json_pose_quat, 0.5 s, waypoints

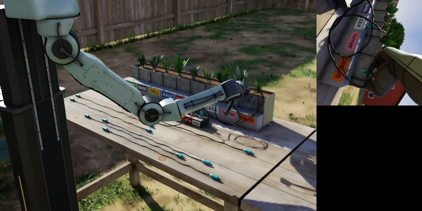R 566 671 140, 56 67 -49, -74 67 6, 0, tips 23 42 129, 24 68 131, 8 54 76, -14 52 67. Base. Camera 981 -863 760, -48 79 -38, 86 51 -3
{"arm": {"position": [0.566, 0.671, 0.140], "rotation": [0.448, -0.336, 0.796, 0.229], "gripper": 0.000, "thumb": [0.023, 0.042, 0.129], "index": [0.024, 0.068, 0.131], "middle": [0.008, 0.054, 0.076], "ring": [-0.014, 0.052, 0.067]}, "base": [0.000, 0.000, 0.000]}

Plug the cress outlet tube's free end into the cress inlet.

{"arm": {"position": [0.567, 0.674, 0.122], "rotation": [0.448, -0.334, 0.797, 0.230], "thumb": [0.023, 0.047, 0.126], "index": [0.025, 0.061, 0.128], "ring": [-0.013, 0.051, 0.068]}}
